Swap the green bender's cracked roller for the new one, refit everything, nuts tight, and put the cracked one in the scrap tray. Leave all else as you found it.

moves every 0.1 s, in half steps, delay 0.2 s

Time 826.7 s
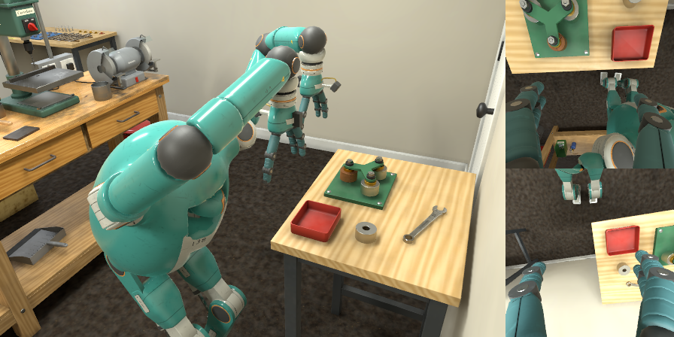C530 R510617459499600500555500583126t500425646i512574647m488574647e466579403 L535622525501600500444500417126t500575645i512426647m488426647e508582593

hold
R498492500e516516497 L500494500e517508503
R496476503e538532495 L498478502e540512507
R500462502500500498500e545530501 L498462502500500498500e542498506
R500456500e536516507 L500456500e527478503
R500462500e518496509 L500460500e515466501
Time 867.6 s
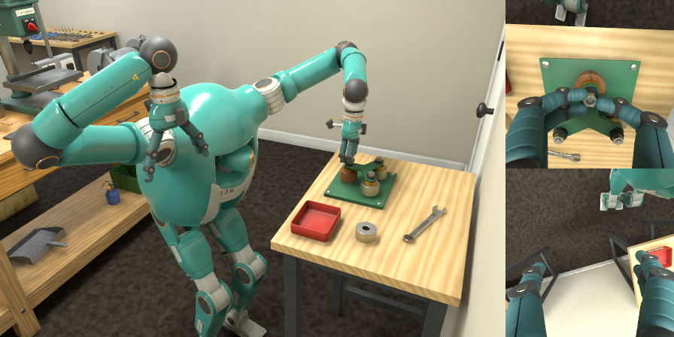C530 R451607446500600500568500573126t500425646i512574647m488574647e388585429 L568662536500600500554500584010t500516629i512489631m488490631e576597610

L500502502500618502500t500505500i500495500m500495500
L500500500498616500500t500502500i500493499m500494500
L500498500498616500500i500495499m500495500
L500500500500616502500
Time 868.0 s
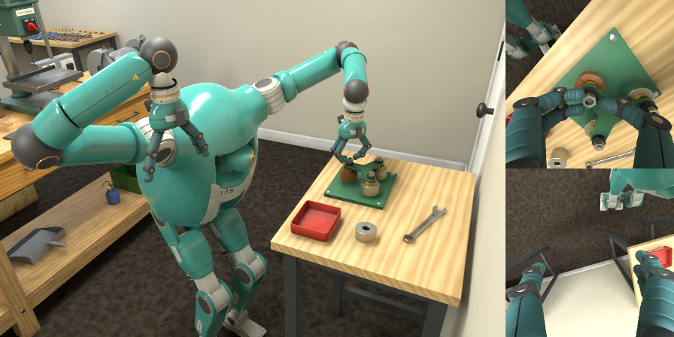C530 R451607446500600500568500573126t500425646i512574647m488574647e388585429 L568662536500600500599500517018t500521629i512485631m488485631e576597610

L500500500500616502500t500499500e500496498
L500500498498616502500i500501500
L500498498498616500500i500501500
L500500500500616500500
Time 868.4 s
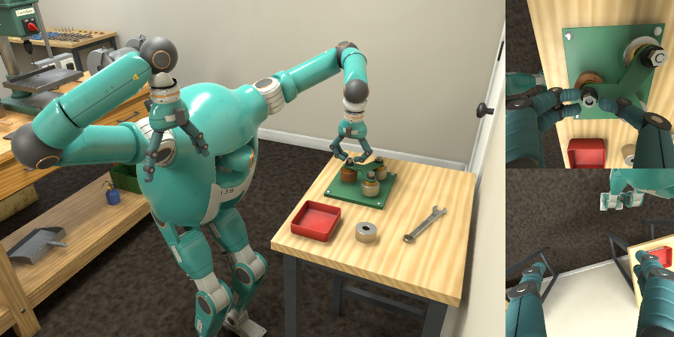C530 R451607446500600500568500573126t500425646i512574647m488574647e388585429 L568662536500600500576500435022t500520629i512481630m488482631e576597610

L500500500500616502500
L500500500498616502500
L500500500498616502500e498496500
L500500500500616500500
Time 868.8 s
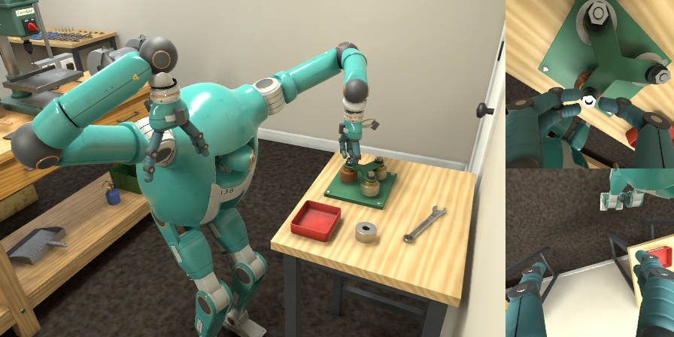C530 R451607446500600500568500573126t500425646i512574647m488574647e388585429 L568662536500600500500500400021t500520629i512482630m488481631e576598610

L500500500500616500500
L500502500498616502500
L500500500498618502500
L500500500500616502500
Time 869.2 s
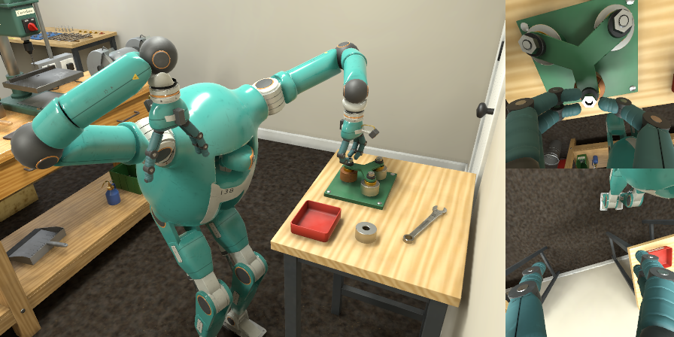C530 R451607446500600500568500573126t500425646i512574647m488574647e388585429 L568662536500600500424500435021t500520629i512482630m488481631e576598610

L498500500500616502500e500496500
L500500500498616502500
L500500500498616500500
L500500502500616500500
